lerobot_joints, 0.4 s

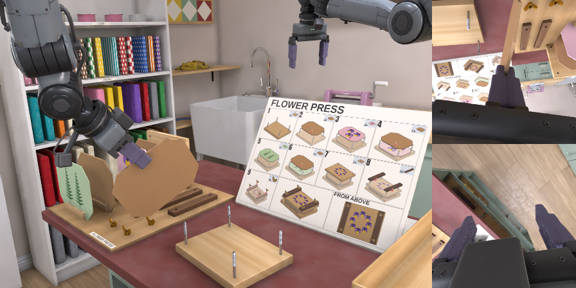R joints 43 -6 -12 68 0 -102 14, 662 -126 1199, 16 -3 -99, -2 -100 3, 94. L joints 58 97 -119 103 -5 30 16, 261 448 1059, 35 -60 -72, 94 27 23, 3. Torso joints 770. Base. Camera -509 491 1286, 94 -24 -26, -26 -96 -4
{"right_j1.pos": 42.7, "right_j2.pos": -6.0, "right_j3.pos": -12.2, "right_j4.pos": 67.9, "right_j5.pos": 0.3, "right_j6.pos": -102.2, "right_j7.pos": 14.1, "right_grip.pos": 100, "left_j1.pos": 57.6, "left_j2.pos": 97.3, "left_j3.pos": -118.7, "left_j4.pos": 103.4, "left_j5.pos": -5.4, "left_j6.pos": 29.8, "left_j7.pos": 16.3, "left_grip.pos": 3, "t1.pos": 770.4, "forward.pos": 0.0, "left.pos": 0.0, "turn_left.pos": 0.0}

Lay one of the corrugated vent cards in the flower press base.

{"right_j1.pos": 42.7, "right_j2.pos": -6.0, "right_j3.pos": -12.3, "right_j4.pos": 67.9, "right_j5.pos": 0.3, "right_j6.pos": -102.2, "right_j7.pos": 14.1, "right_grip.pos": 100, "left_j1.pos": 50.9, "left_j2.pos": 92.1, "left_j3.pos": -122.1, "left_j4.pos": 97.6, "left_j5.pos": 2.7, "left_j6.pos": 42.7, "left_j7.pos": -14.0, "left_grip.pos": 0, "t1.pos": 770.3, "forward.pos": -0.1, "left.pos": -0.1, "turn_left.pos": 0.0}
